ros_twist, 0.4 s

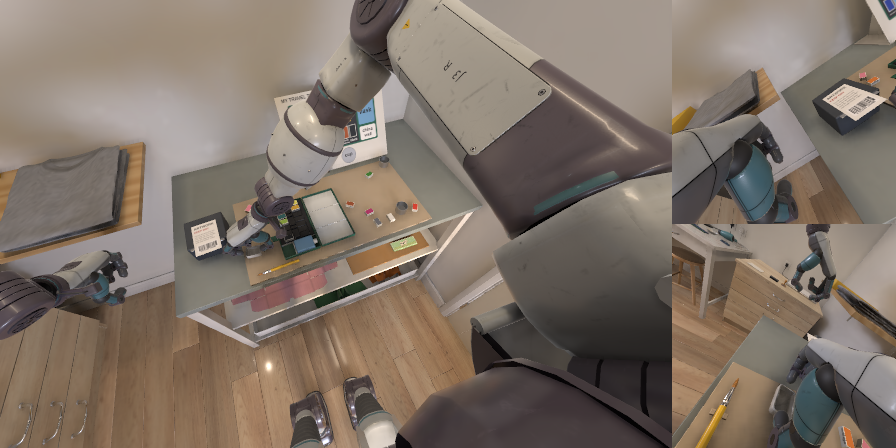R 531 125 24, 1 2 -100, 6 100 2, 30, tips 24 23 135, 24 93 137, 9 54 92. L 482 440 112, -1 0 -100, -100 -8 1, 17, tips 24 -32 133, 26 -84 135, 8 -54 93. Camera 99 -22 733, 53 -17 -83, -31 -95 0

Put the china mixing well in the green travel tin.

right_twist: {linear: {x: -0.001, y: 0.000, z: -0.009}, angular: {x: 0.00, y: 0.00, z: 0.00}}
right_gripper: {position: 0.030}
right_thumb: {thumb_x: 0.000, thumb_y: 0.000, thumb_z: 0.000}
right_index: {index_x: 0.000, index_y: 0.000, index_z: 0.000}
right_middle: {middle_x: 0.000, middle_y: 0.000, middle_z: 0.000}
left_twist: {linear: {x: 0.000, y: 0.000, z: 0.000}, angular: {x: 0.00, y: 0.00, z: 0.00}}
left_gripper: {position: 0.017}
left_thumb: {thumb_x: 0.000, thumb_y: 0.000, thumb_z: 0.000}
left_index: {index_x: 0.000, index_y: 0.000, index_z: 0.000}
left_middle: {middle_x: 0.000, middle_y: 0.000, middle_z: 0.000}
